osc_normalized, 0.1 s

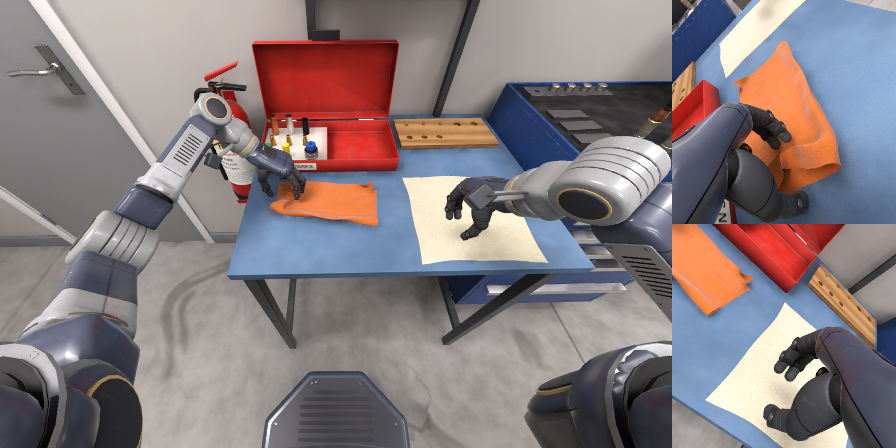R 405 -242 960, -1 0 -100, 99 12 -1, 35, tips 15 22 124, 24 72 125, 6 72 126, -10 40 66, -21 39 59. L 578 138 871, 0 -4 -100, 8 100 -4, 57, tips 15 -11 124, 24 -83 126, 6 -83 126, -10 -41 66, -22 -39 60. Base. Head 0 52. Camera 109 -1 1340, 61 0 -79, 0 -100 0

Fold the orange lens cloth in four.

[0.000, 0.000, 0.000, 0.000, 0.000, 0.000, 0.27, 0.000, 0.000, 0.000, 0.000, 0.000, 0.000, 0.000, 0.000, 0.000, 0.000, 0.000, 0.000, 0.000, 0.000, 0.000, 0.001, 0.000, -0.017, 0.000, 0.000, 0.000, -0.19, 0.000, 0.000, 0.000, 0.000, 0.000, 0.000, 0.000, 0.000, 0.000, 0.000, 0.000, 0.000, 0.000, 0.000, 0.000, 0.000, 0.000, 0.000, 0.000, 0.000]
